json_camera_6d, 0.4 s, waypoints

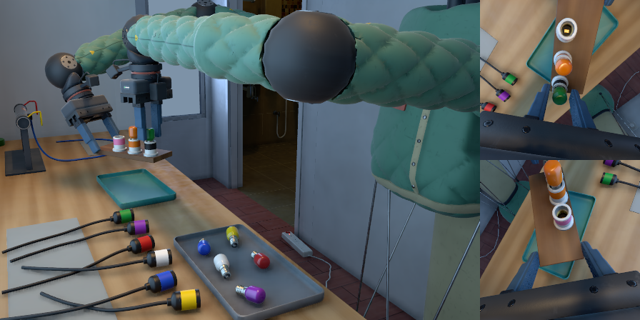R -322 -39 1121, 51 86 -4, -47 24 -85, 69. L -201 -60 1028, 0 96 27, 58 -22 79, 33. Camera 373, 0 -96 -27
{"right": {"position": [-0.322, -0.039, 1.121], "rotation": [0.719, -0.450, -0.529, -0.472, 0.243, -0.848], "gripper": 0.069}, "left": {"position": [-0.201, -0.060, 1.028], "rotation": [-0.818, -0.153, 0.554, 0.575, -0.223, 0.787], "gripper": 0.033}}

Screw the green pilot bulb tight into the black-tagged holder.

{"right": {"position": [-0.323, -0.039, 1.121], "rotation": [0.717, -0.454, -0.529, -0.471, 0.243, -0.848], "gripper": 0.060}, "left": {"position": [-0.199, -0.086, 1.017], "rotation": [-0.830, -0.148, 0.538, 0.558, -0.227, 0.798], "gripper": 0.033}}
